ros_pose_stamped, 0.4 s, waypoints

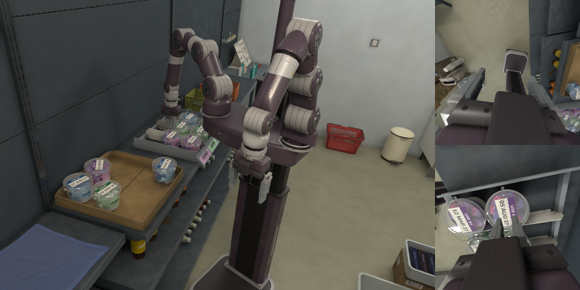R -33 -545 137, 0 0 -100, 36 -93 0, 22. L 398 197 342, 0 0 -100, 0 -100 0, 94. Base. Camera 1075 550 905, -72 -50 -49, -61 79 9
right_pose: {position: {x: -0.0334, y: -0.5446, z: 0.1375}, orientation: {x: -0.983, y: -0.181, z: -0.002, w: 0.002}}
right_gripper: {position: 0.0217}
left_pose: {position: {x: 0.3976, y: 0.1969, z: 0.3420}, orientation: {x: -1.000, y: 0.000, z: 0.001, w: 0.001}}
left_gripper: {position: 0.0940}
base: {forward: 0.0000, left: 0.0000, turn_left: 0.000}

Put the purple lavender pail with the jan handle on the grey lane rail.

right_pose: {position: {x: -0.0287, y: -0.5444, z: 0.1562}, orientation: {x: -0.983, y: -0.181, z: -0.002, w: 0.002}}
left_pose: {position: {x: 0.3976, y: 0.1974, z: 0.3421}, orientation: {x: -1.000, y: 0.000, z: 0.000, w: 0.000}}
base: {forward: -0.0001, left: -0.0001, turn_left: 0.000}
